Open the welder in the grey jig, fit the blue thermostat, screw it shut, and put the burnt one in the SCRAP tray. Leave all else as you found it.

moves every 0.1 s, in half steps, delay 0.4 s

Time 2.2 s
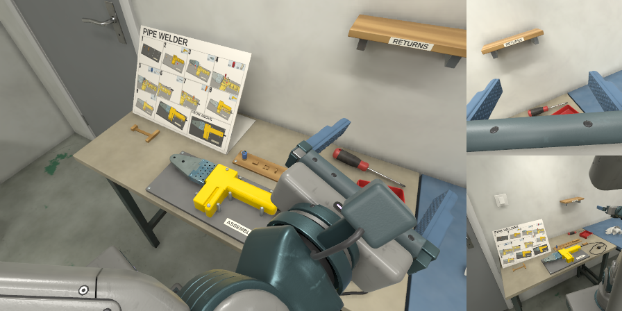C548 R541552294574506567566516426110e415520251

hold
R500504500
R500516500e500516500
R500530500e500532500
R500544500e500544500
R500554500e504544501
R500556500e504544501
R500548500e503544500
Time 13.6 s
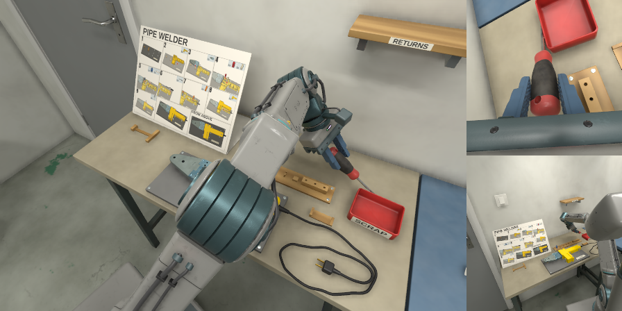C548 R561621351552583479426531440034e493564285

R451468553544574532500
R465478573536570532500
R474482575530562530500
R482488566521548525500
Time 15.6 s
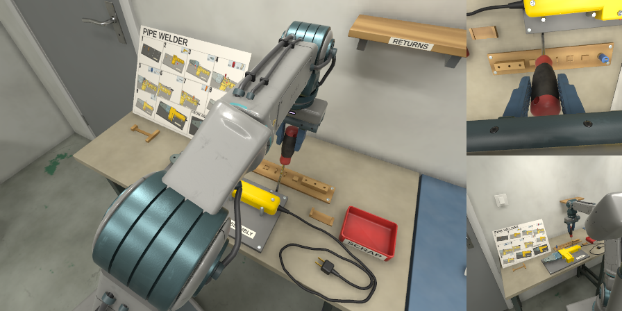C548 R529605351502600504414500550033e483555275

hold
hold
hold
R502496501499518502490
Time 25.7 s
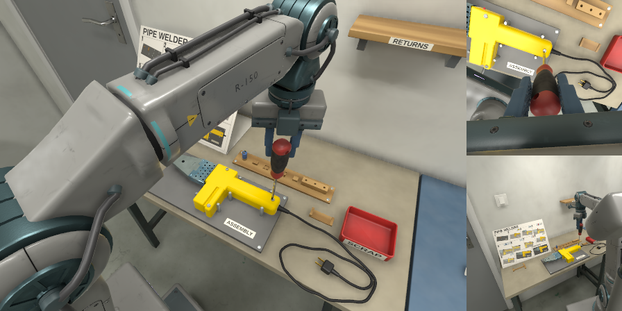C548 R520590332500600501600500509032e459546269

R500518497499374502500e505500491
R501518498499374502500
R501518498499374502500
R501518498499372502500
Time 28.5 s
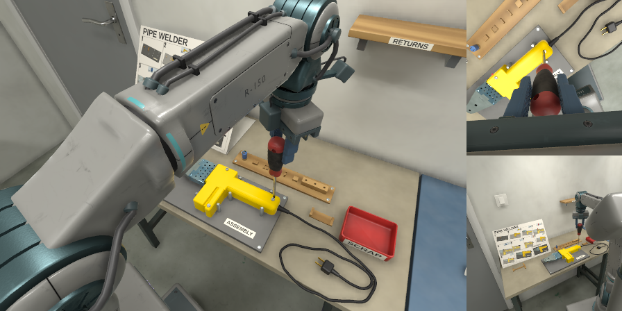C548 R521590331502600501542501409032e463547266

R499500502500620500500
R500500500500626500500
R500500500498628499500
R502500501497628500500
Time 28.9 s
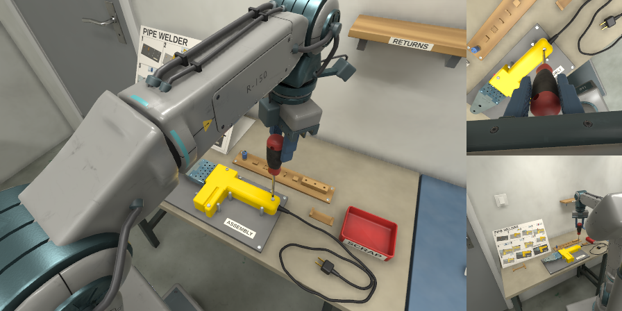C548 R520588332500600500521500402032e464547266

R500500500500628500500
R500500500500628500500
R500500500500628500500
R502502501500626500500
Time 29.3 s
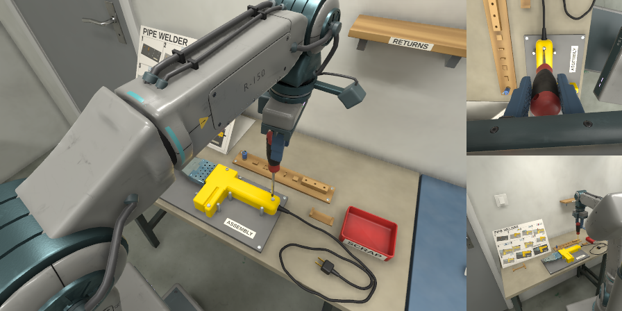C548 R520589332500600500447500415032e463547267

R501502498500626500500
R500500500499628502500
R500500500499628502500
R500502500500628500500
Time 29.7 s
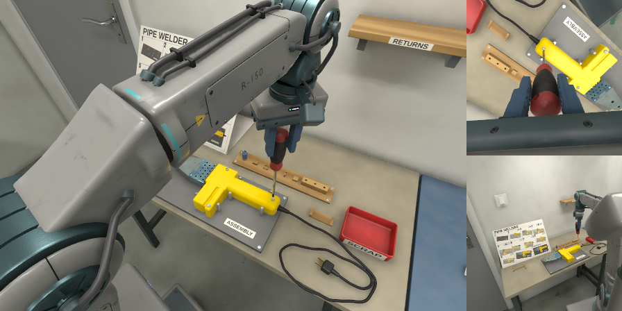C548 R520589332500600500400500500032e462547268

R498502499498628499500
R500500500498628499500
R503500500500628500500e503500497
R500500500500628500500
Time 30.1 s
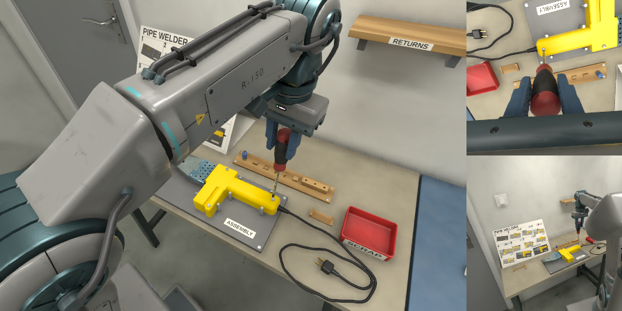C548 R520589332500600500438500578032e461547269

R500500497500628500500
R499500502500626500500
R498500499500628500500
R500502500500628500500
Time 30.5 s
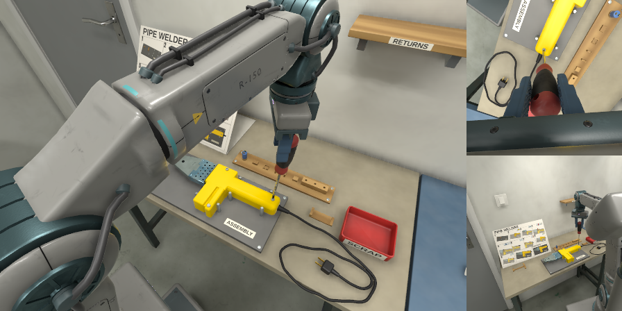C548 R520589332500600500512500599032e461547269

R500500500498628499500
R499500502498620499500
R499500502500578500500
R500500500500532500500
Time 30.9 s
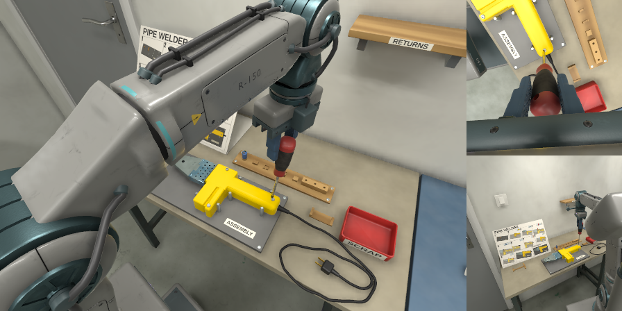C548 R520589332500600500585500553032e460547269

hold
hold
R499502494
R499506492500498500500
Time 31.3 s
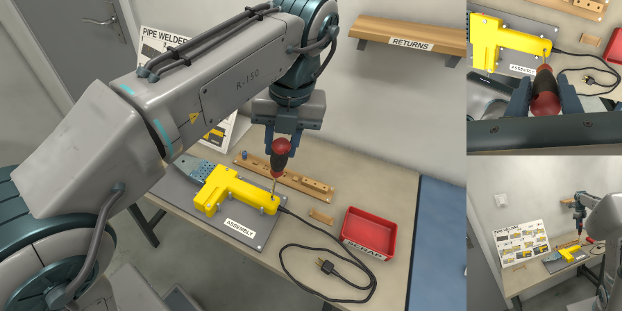C548 R520589332500600500598500478032e460547270

R501512493500486500500
R501518498500468500500
R503520500499432502500
R503520500497398500500
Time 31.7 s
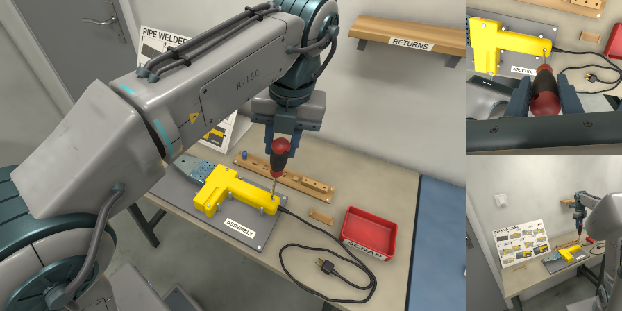C548 R520590331500600500597500476032e459546269

R504520498497380500500
R504520498497374500500
R506520499497374500500
R504518501497374500500
